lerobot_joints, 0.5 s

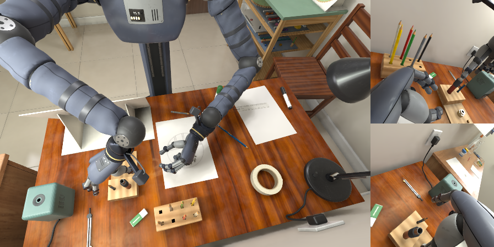R joints 96 10 -119 73 75 -89 131, 620 -120 147, 0 -1 -100, 42 -91 1, 96, tips 15 -12 123, 24 105 125, 7 106 126, -10 41 64, -21 39 59. L joints 26 36 -50 97 54 -18 61, 549 29 103, 5 -90 -43, -100 -5 0, 33, tips 15 -23 124, 24 -71 125, 6 -71 125, -10 -40 66, -21 -39 60. Torso joints 689. Base. Camera 764 70 708, -50 7 -86, 9 100 3
{"right_j1.pos": 96.0, "right_j2.pos": 9.6, "right_j3.pos": -118.7, "right_j4.pos": 72.8, "right_j5.pos": 74.8, "right_j6.pos": -89.0, "right_j7.pos": 130.8, "right_grip.pos": 100, "right_thumb_x.pos": 14.7, "right_thumb_y.pos": -11.8, "right_thumb_z.pos": 122.9, "right_index_x.pos": 24.0, "right_index_y.pos": 104.7, "right_index_z.pos": 124.7, "right_middle_x.pos": 6.6, "right_middle_y.pos": 105.6, "right_middle_z.pos": 125.6, "right_ring_x.pos": -10.0, "right_ring_y.pos": 41.4, "right_ring_z.pos": 64.0, "right_little_x.pos": -21.1, "right_little_y.pos": 39.1, "right_little_z.pos": 58.9, "left_j1.pos": 25.7, "left_j2.pos": 36.4, "left_j3.pos": -49.7, "left_j4.pos": 97.4, "left_j5.pos": 54.5, "left_j6.pos": -18.4, "left_j7.pos": 61.2, "left_grip.pos": 34, "left_thumb_x.pos": 14.9, "left_thumb_y.pos": -22.8, "left_thumb_z.pos": 124.4, "left_index_x.pos": 23.9, "left_index_y.pos": -70.8, "left_index_z.pos": 125.2, "left_middle_x.pos": 6.3, "left_middle_y.pos": -71.0, "left_middle_z.pos": 125.0, "left_ring_x.pos": -9.8, "left_ring_y.pos": -40.1, "left_ring_z.pos": 65.9, "left_little_x.pos": -21.0, "left_little_y.pos": -39.3, "left_little_z.pos": 59.6, "t1.pos": 689.4, "forward.pos": 0.0, "left.pos": 0.0, "turn_left.pos": 0.0}

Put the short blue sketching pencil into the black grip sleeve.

{"right_j1.pos": 97.0, "right_j2.pos": 19.0, "right_j3.pos": -118.2, "right_j4.pos": 84.6, "right_j5.pos": 64.1, "right_j6.pos": -80.0, "right_j7.pos": 118.2, "right_grip.pos": 100, "right_thumb_x.pos": 14.9, "right_thumb_y.pos": -11.9, "right_thumb_z.pos": 123.0, "right_index_x.pos": 23.9, "right_index_y.pos": 106.1, "right_index_z.pos": 124.6, "right_middle_x.pos": 6.5, "right_middle_y.pos": 105.3, "right_middle_z.pos": 125.5, "right_ring_x.pos": -9.9, "right_ring_y.pos": 40.3, "right_ring_z.pos": 65.6, "right_little_x.pos": -20.8, "right_little_y.pos": 39.1, "right_little_z.pos": 59.0, "left_j1.pos": 25.7, "left_j2.pos": 36.4, "left_j3.pos": -49.7, "left_j4.pos": 97.4, "left_j5.pos": 54.4, "left_j6.pos": -18.4, "left_j7.pos": 61.3, "left_grip.pos": 35, "left_thumb_x.pos": 15.1, "left_thumb_y.pos": -22.9, "left_thumb_z.pos": 124.5, "left_index_x.pos": 23.9, "left_index_y.pos": -71.2, "left_index_z.pos": 125.3, "left_middle_x.pos": 6.3, "left_middle_y.pos": -70.2, "left_middle_z.pos": 124.9, "left_ring_x.pos": -9.9, "left_ring_y.pos": -40.5, "left_ring_z.pos": 66.4, "left_little_x.pos": -20.7, "left_little_y.pos": -39.0, "left_little_z.pos": 60.3, "t1.pos": 689.1, "forward.pos": 0.0, "left.pos": 0.0, "turn_left.pos": 0.0}
